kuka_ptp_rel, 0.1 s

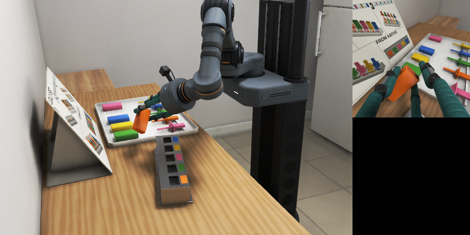R joints -35 -22 45 101 -84 97 -104, 537 190 143, 46 -76 -46, -46 -65 61, 50. Torso joints 694. Base. Camera 770 1317 568, -27 -89 -37, -95 30 -4

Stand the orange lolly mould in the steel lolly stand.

PTP_REL {A1 -2.11, A2 0.25, A3 2.18, A4 -2.12, A5 -2.57, A6 2.48, A7 -3.15}
GRIP(11.7)
